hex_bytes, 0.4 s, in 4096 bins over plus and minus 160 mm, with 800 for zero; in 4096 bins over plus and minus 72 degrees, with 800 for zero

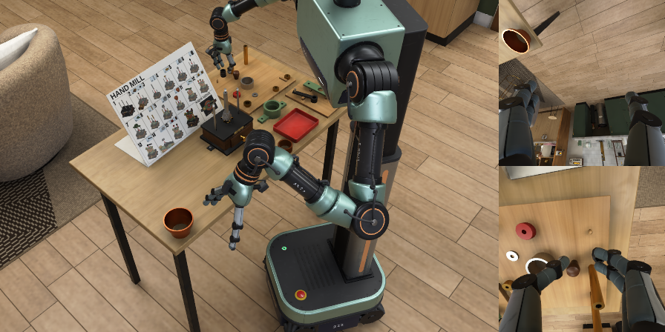R -130 1299 1796, 3 100 2, -71 0 70, 36, tips 0 -27 146, 12 26 147, -12 26 147. L -90 1031 782, -41 89 -19, 41 0 -91, 126, tips 0 75 145, 12 -74 147, -12 -74 147. Base. Camera 1382, -2 73 69, 100 2 0

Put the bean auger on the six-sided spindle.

74C95C84580183690BB7D8008008008008008008008008008007FC7FF800800800000800800800800800800800800800800800800
